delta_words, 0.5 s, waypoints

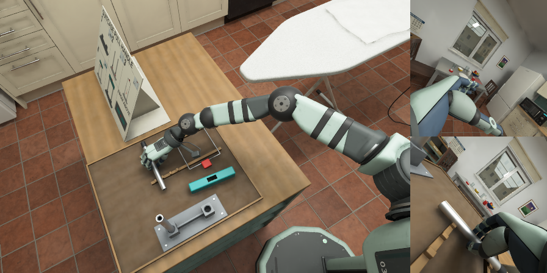R -211 762 318, -34 92 -19, -81 -39 -44, 15, tips 13 24 104, 17 52 106, 3 52 105, -11 51 103. L -16 372 -199, -52 4 85, 85 0 52, 81, tips 13 10 103, 18 -89 104, 3 -89 105, -11 -90 102. Base. Camera 794, -4 87 49, 100 5 0

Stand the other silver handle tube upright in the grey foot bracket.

R up 4 tipaway 0 close 15t501509498i500497499m500497500r500499500 L right 0 tipaway 0 B500500500
